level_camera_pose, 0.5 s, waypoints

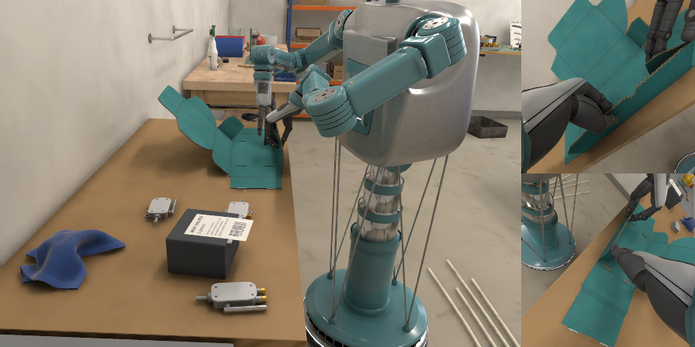R 26 417 1455, 2 94 35, -7 35 -94, 30, tips 55 104 74, 26 143 97, 4 154 102. L 66 425 1218, 5 100 1, 100 -5 3, 0, tips 16 -39 123, 22 -51 125, 4 -51 124. Base. Camera 1331, 1 40 92, 100 -2 0
R507604614502594535493535406030t500500500i500500500m500500500 L516606555505600501600495503000t500500500i500500500m500500500 B500500500

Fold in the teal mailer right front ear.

R510604611502593536494536407030i501500500 L517608555506600501600494503000t505473487i497520490m501506497
